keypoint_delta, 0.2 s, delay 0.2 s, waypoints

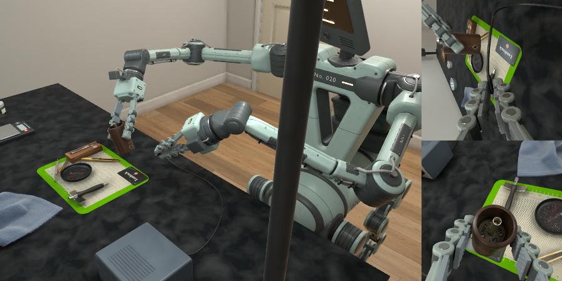R -263 516 917, -15 67 -73, -82 34 47, 49. L -124 502 798, -74 57 36, 61 79 1, 6. Camera 644, 0 51 86, 100 1 0

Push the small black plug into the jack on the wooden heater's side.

R500498501498502503511497493 L485499511487475516499481519
